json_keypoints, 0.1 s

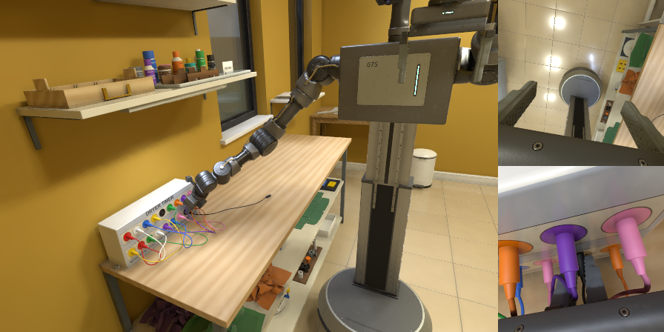R 455 -750 64, 3 -61 -79, -100 -4 0, 12. L 574 128 642, 0 0 -100, 0 -100 0, 110. Base. Camera 1245 119 717, -77 -51 -38, -52 85 -8
{"right": {"points": [451.6, -677.1, 159.3, 470.8, -749.6, 64.3, 439.2, -751.0, 64.2]}, "left": {"points": [573.8, 127.5, 761.9, 573.8, 62.6, 641.9, 573.8, 192.6, 642.0]}, "base": [0.0, 0.0, 0.000]}

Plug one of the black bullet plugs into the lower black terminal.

{"right": {"points": [451.8, -677.6, 159.2, 478.4, -749.6, 64.1, 431.8, -751.5, 63.9]}, "left": {"points": [574.0, 127.6, 761.9, 573.9, 62.7, 641.9, 573.9, 192.7, 641.9]}, "base": [0.1, 0.0, 0.000]}
